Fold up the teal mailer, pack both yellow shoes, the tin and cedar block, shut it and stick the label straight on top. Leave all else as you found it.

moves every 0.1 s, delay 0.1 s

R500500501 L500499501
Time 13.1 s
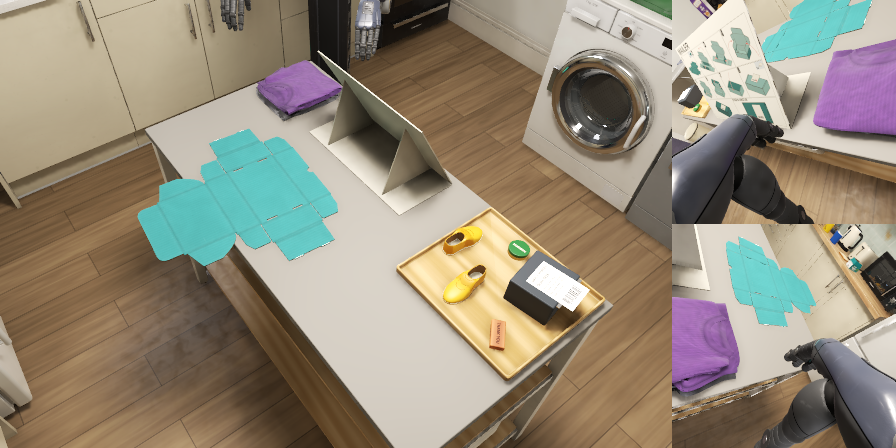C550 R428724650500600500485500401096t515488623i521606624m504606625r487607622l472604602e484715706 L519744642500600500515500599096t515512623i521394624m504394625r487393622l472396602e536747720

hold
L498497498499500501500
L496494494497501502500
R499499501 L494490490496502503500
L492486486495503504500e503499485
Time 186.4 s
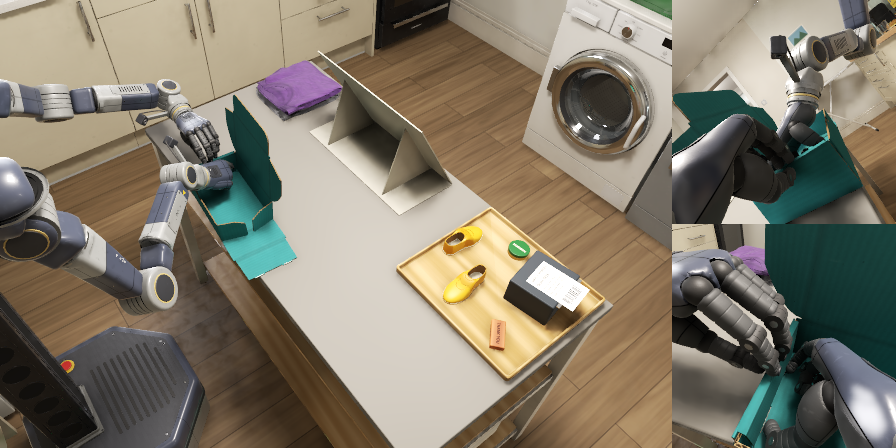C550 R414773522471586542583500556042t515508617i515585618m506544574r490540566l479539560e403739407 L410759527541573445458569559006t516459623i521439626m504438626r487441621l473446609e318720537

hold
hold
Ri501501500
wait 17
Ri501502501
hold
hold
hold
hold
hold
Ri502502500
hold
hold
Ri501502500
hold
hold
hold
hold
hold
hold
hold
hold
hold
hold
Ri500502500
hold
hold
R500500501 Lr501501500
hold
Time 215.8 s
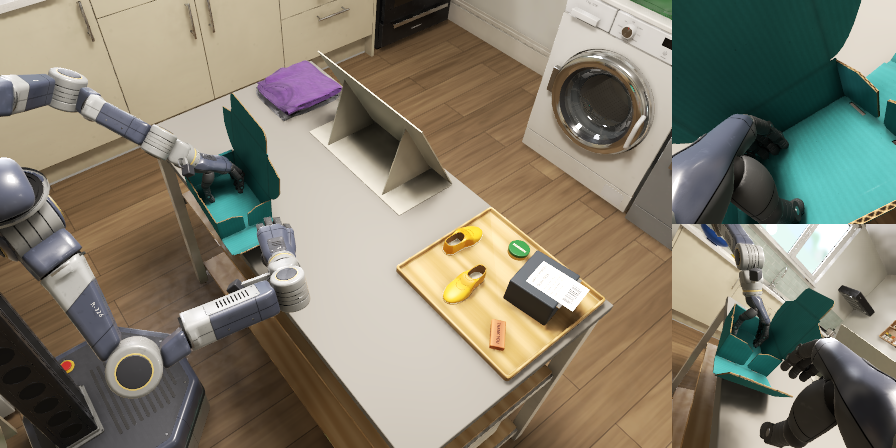C550 R462750441486587548477450583059t515509624i521584625m504582625r488584622l473580609e413722358 L425772508511599487414504449063t511493623i521416626m504416625r488414622l473412609e329712541

R502513498500498500500t500503500i500495500m500496500r500495500e504498502
R501512499499499500500t500499500i500499500m500499500
R500511501t500504500i500496500m500498500
R499510502t500502500i500499500m500499500
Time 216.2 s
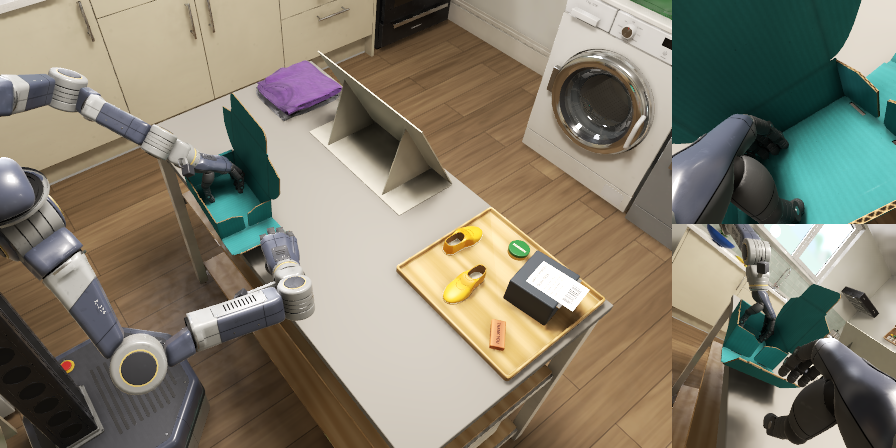C550 R462756441485587548475450583048t515514624i521578625m504577625r488578621l473580609e414722359 L425772508512599487414504449063t511493623i521416626m504416625r488414622l473412609e329712541

R499509502499500499500t500505500i500498500m500498500
R499510502t500499500i500501500m500501500
R499510502499500500500t500499500m500501500
R499510502499500500500m500501500
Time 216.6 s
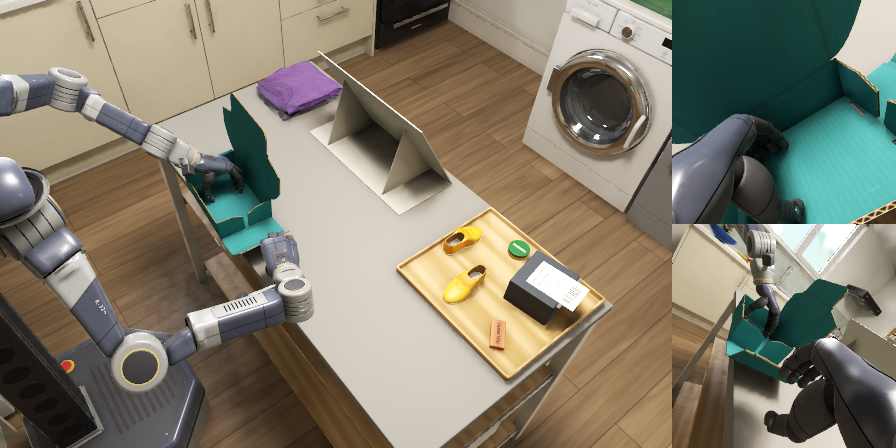C550 R462760441486587547474451583044t515518624i521576625m504577625r488578621l473580609e414723360 L425772508512599487414504449063t511493623i521416626m504416625r488414622l473412609e329712541

R499510502
R499510502499500500500
R499510502
R499510502
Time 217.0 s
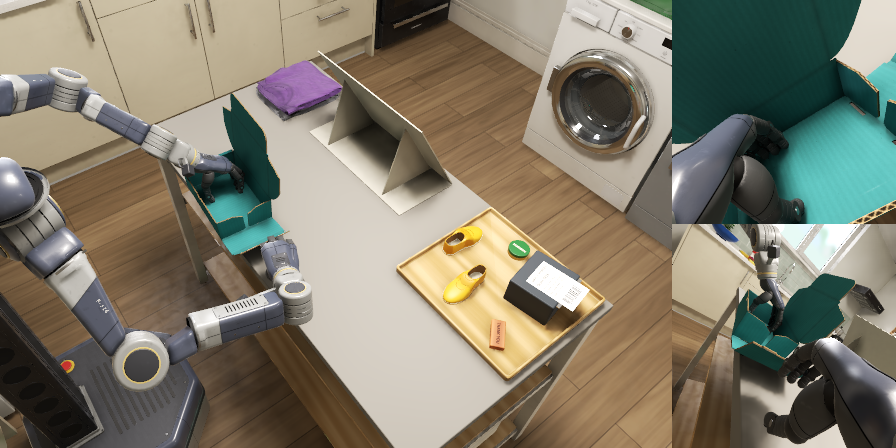C550 R462765442486588546474452584046t515517624i521577625m504577625r488578621l473580609e414724361 L425772508512599487414504449063t511493623i521416626m504416625r488414622l473412609e329712541

R498509503
R493504512502499500500
R487498521506498501500e497506506
R486492524509498503500e497506507
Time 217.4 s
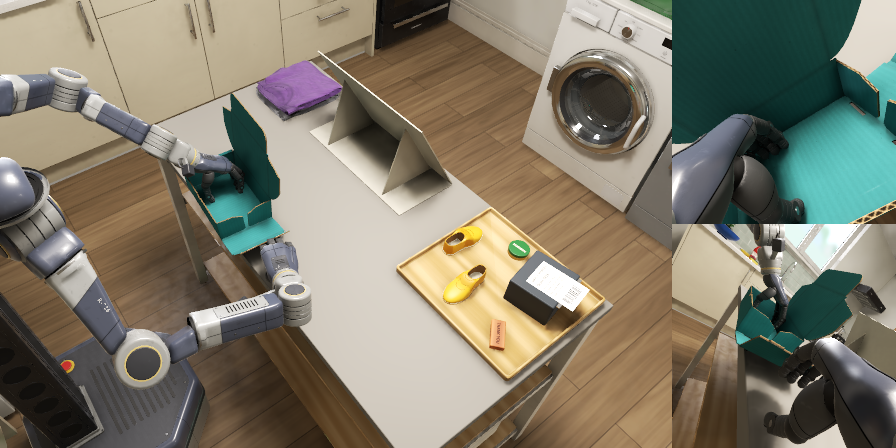C550 R459767446485587548473450582046t515517624i521577625m504577625r488578621l473580609e413726364 L425772508511599487414504449063t511493623i521416626m504416625r488414622l473412609e329712541

R487488523510498504500e498507509
R487486523511497504500e499507511
R487486523511496504500e500506512
R487487524510495503500e503504513
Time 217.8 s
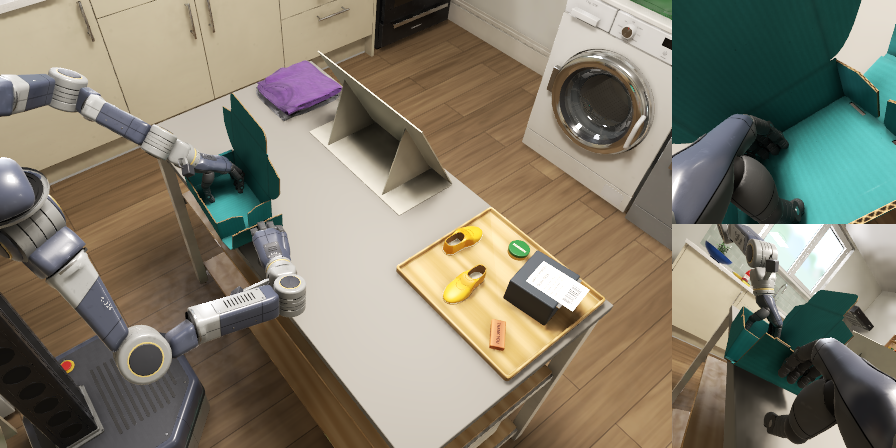C550 R453762456478577560474437573045t515517624i521577625m504576625r488578621l473580609e412729368 L425772508512599487414504449063t511493623i521416626m504416625r488414622l473412609e329712541

R487488524509495503500
R486489525508496503500
R486489525507498503500
R485492524505499502500
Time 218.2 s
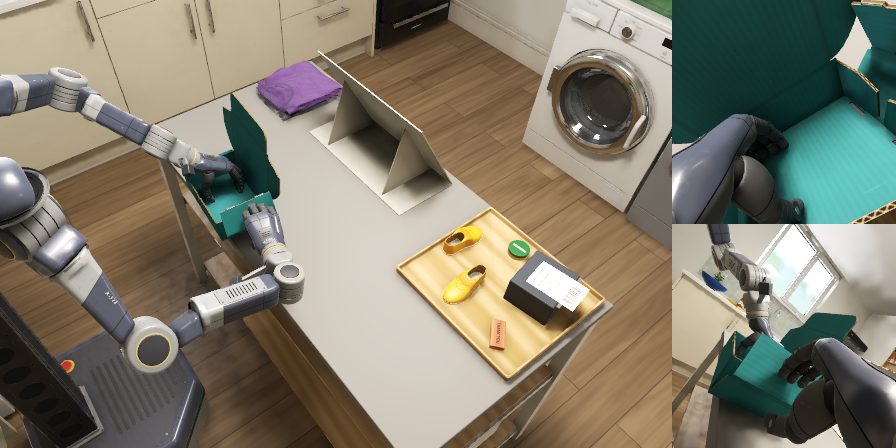C550 R447756467470568567472426562045t515517624i521575625m504577625r488578621l473580609e413731374 L425772508511599487414503449063t511493623i521416626m504416625r488414622l473412609e329712541

R485495524503500502500e497505507
R486499523e499504507
R487503522499500499500i501502501e500502507
R489507518491497495500e510494504
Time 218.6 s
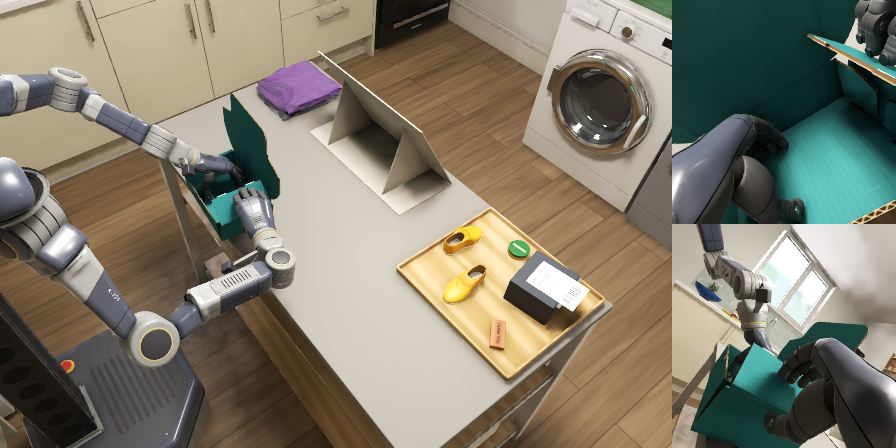C550 R441754477469565570474424559045t515517624i521577625m504577625r488578621l473580609e412732377 L425772508512599487414504449063t511493623i521416626m504416625r488414622l473412609e329712541

R492509513481494491500e523484501
R495509510475495488500e529477499
R495509509473498487500i500499499e531472499
R495508508473499486500t500501500i499499499
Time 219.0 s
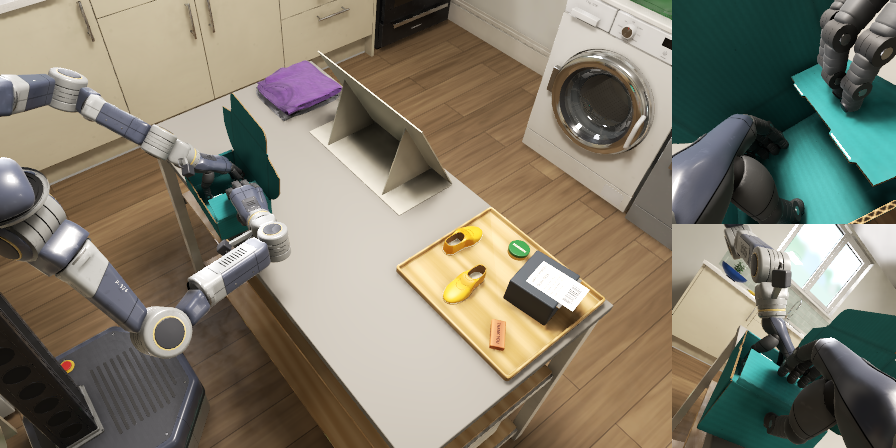C550 R438758482475586546460448576047t515516624i522578626m504577625r488578621l473580609e424723377 L425772508511599487414504449063t511493623i521416626m504416625r488414622l473412609e329712541

R496507506475500486500
R499505504485500491500
R500502502495500497500
Rt500502500
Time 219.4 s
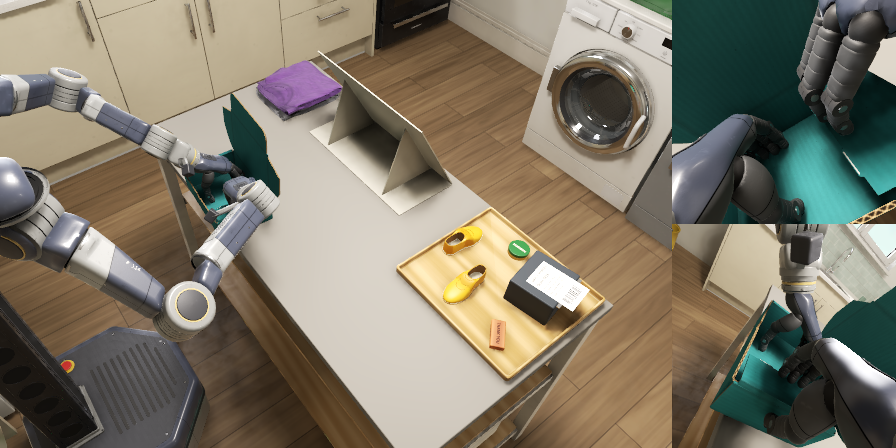C550 R437761483490598519454479586047t515516624i521577625m504577625r488578621l473580609e432714380 L425772508512599487414504449063t512493623i521416626m504416625r488414622l473412609e329712541

hold
Rt500501500i500496500r500496500l500495500
R501501499499500500500i500488500r500488500l500488500
R501502498498500500500i500494500r500495500l500495500
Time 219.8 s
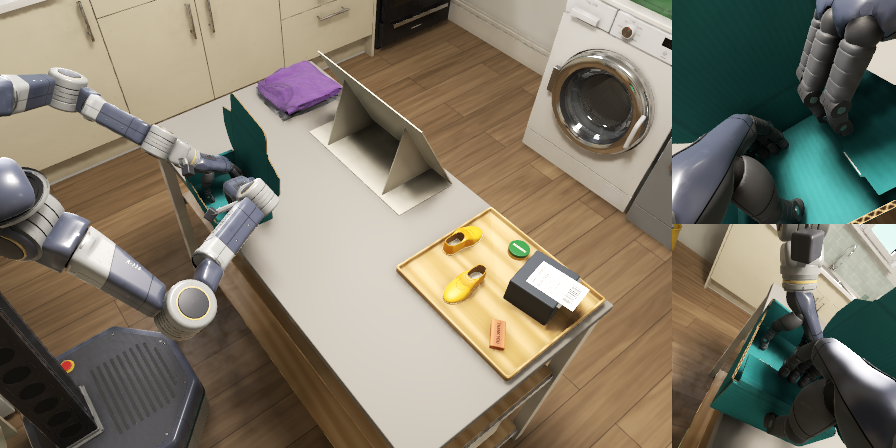C550 R437761483491598519454479586046t515516625i521575625m504577625r488576622l473577609e432714380 L425772508512599487414504449063t512493623i521416626m504416625r488414622l473412609e329712541

R501502498497500499500t500509499i500500499m500498500
R501502498t501510499i500504500 L499510498
R501502498t501510499i500501500m500497500r500499500l500499500 L499502497
R501501497i500497500m500496499r500499500 L501491494498500498500e500499501
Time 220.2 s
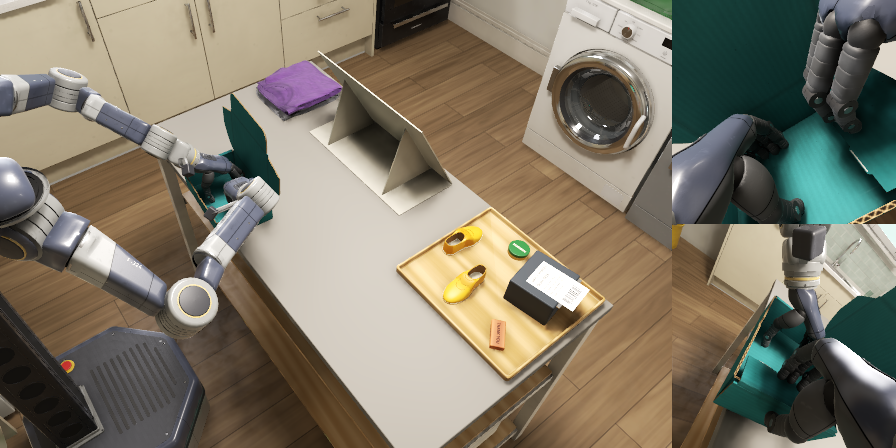C550 R438762482491598516453482587041t515520624i521575625m504577625r488572622l473573609e433713380 L425772508511599488414503449063t512493623i521416626m504416625r488414622l473412609e329712541

R501500497m500495499r500498500 L508481485490499494500e497501500
R500500497t500505499i500496499m500495499r500498499l500498500 L513475476482499490500i500499500e494505498
R499500498r500499500 L515482471478499489500e493512493
R499500499r500499500 L515492473478499489500e494516490
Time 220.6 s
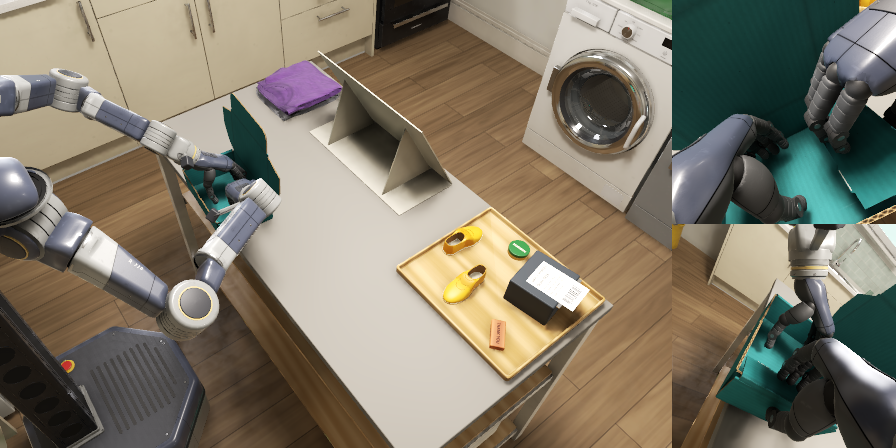C550 R438762481491598516454482587035t516523624i521572625m504574625r488570621l472571609e432713379 L430765499521593470415502448061t515491624i521415626m504415626r488414622l473412609e327715539

R500500499501500501500i500498500l500499500 L511503480486500493500e498514489
R500500499504500502500 L507510488e503510491
R501499497512501506500t500505499m500498500 L505511490e506507492
R501498495519500510500t500506499i500498500m500499500r500499500l500499500 L504510490
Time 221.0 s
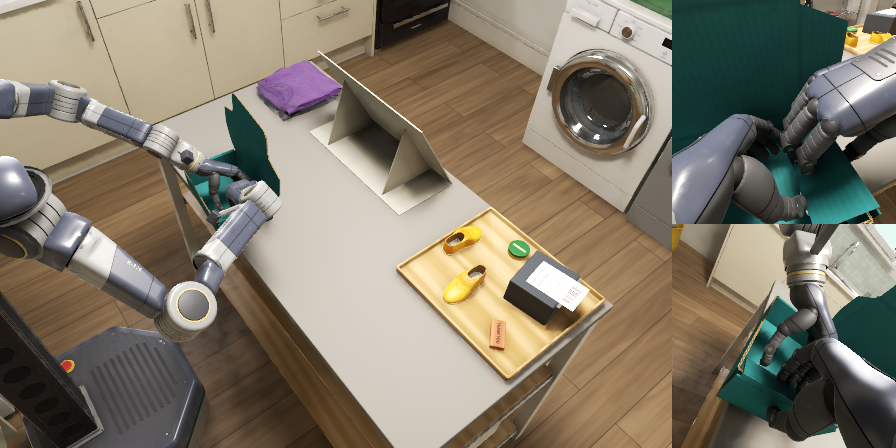C550 R439762481489597521454477586031t516524624i521569625m504571624r488570621l472570609e429717377 L435766492528585455415500447062t515491624i521415626m504415626r488414622l473412609e328719536

R501498494523500512500t500507499i500497500m500499500 L504508489
R501498496519500510500t500508499i500497500m500498500r500499500l500499500e480520501 L504506491
R500499498509500505500t500507499i500497500m500498500r500499500l500498500
Rt500505499i500499500 Lt500501501
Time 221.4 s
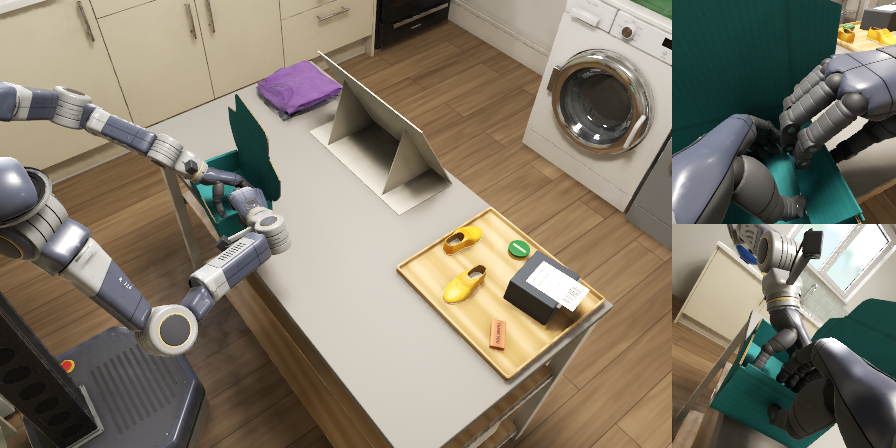C550 R439761479475585547460447575027t516526624i521567625m504570625r488569621l472569609e420726376 L437769488528585455415500447062t514491624i521414626m504415626r488414622l473412609e330721533

hold
R499499500500500500500i500501500 L499499500
Rt500506499i501500500m500499500l500499500 Lt501501500i500500499
Ri500499500 Lt502501500
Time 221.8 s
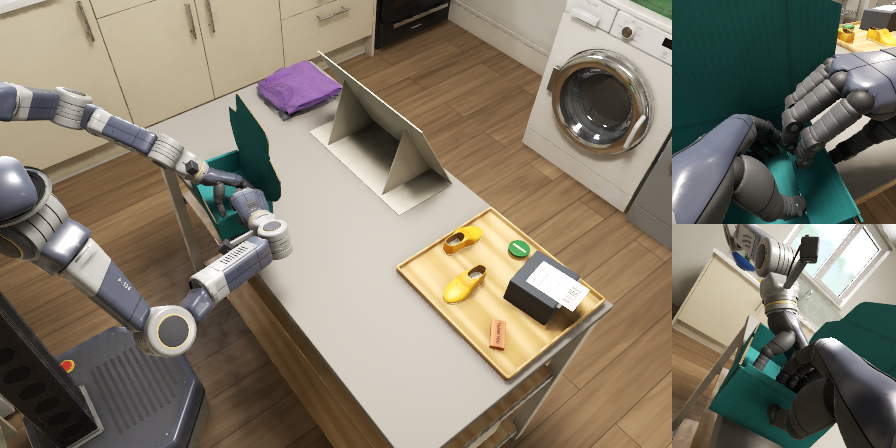C550 R439761479475584547461446575026t516527623i521566625m504569625r488568621l472568609e420726376 L437769488528585455415500447062t514491625i521415626m504415626r488414622l473412609e330721533

Ri500499500l500499500
Rm500499500l500499500
Rt500505499i500499500l500498500 Li500500501
hold
Rm500499500 Lt503501500
R498499500503500501500t500506499 L500501498t503501499
R498499499514500507500 L502505493i501500500
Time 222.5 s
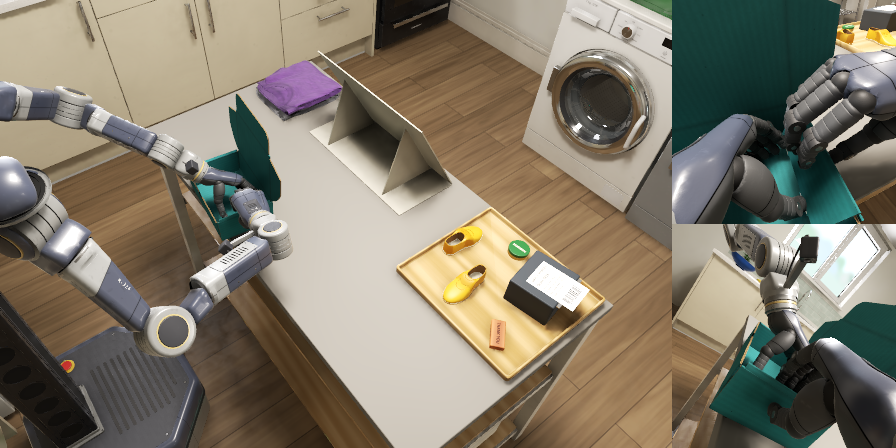C550 R439761479474583549461445574023t515527624i521564625m504567625r488568621l472565609e420726376 L437769488528585455415500447062t514492625i521415626m504415626r488414622l473412609e330721533

R499499497522500511500 L504507488
R499500497522499511500 L504506486
R498500499517499508500 L504505487
R498500501509500505500
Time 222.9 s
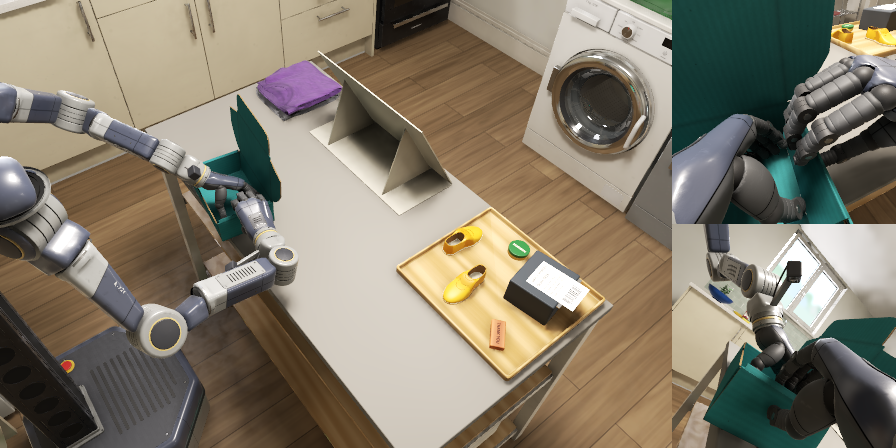C550 R440760478464562570471421554026t515524624i521564625m504566624r488568621l472565609e414732381 L439770485529585457415501447063t513493624i520415625m504415626r488414621l473412609e332722531

Lt505499501
L500504493
Lt506499501i503499500r499500501
Lt506499501
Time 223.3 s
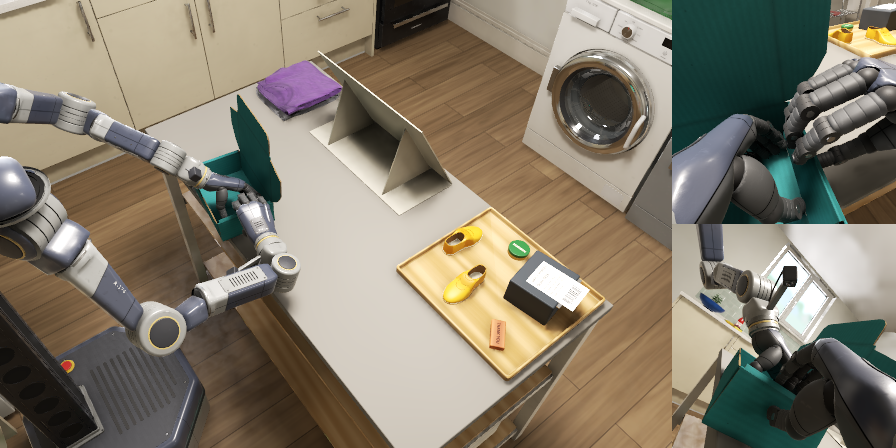C550 R440760478463559571473419553026t515524624i521564625m504566624r488568621l472565609e414733382 L439770485529586457415501447063t513493624i520415625m504415626r488414621l473412609e333723530

Lt507498501r498500502
Li503499500r498499502
Lt507498500
R497500503500500501500
R499499503499503506500 L500504495498504501500t508498500
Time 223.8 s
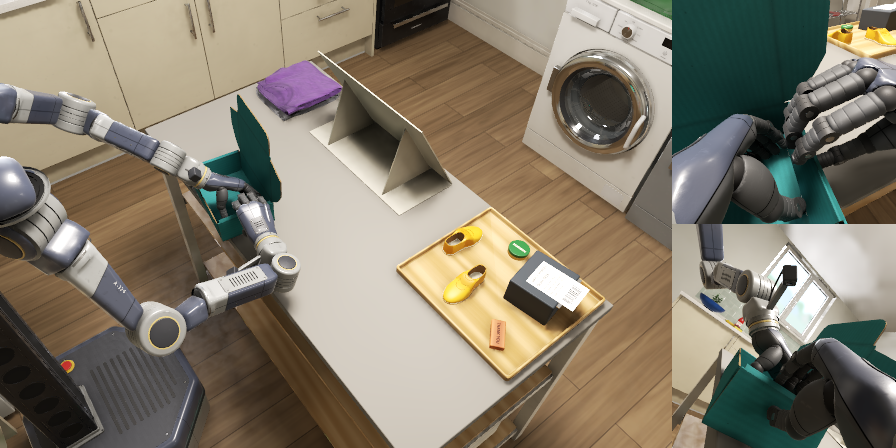C550 R440760478463559571473420553026t515524624i521564625m504566624r488568621l472565609e414733381 L439770485529586457415502447063t514492624i521415625m504415626r488415622l473412609e333723530

R500499502499504509500e497501498 L500503497497506501500
R500497500500503506500 L500503497497505501500t506498500
R499496499502501503500 L499504497
R498495499 Lr498497500
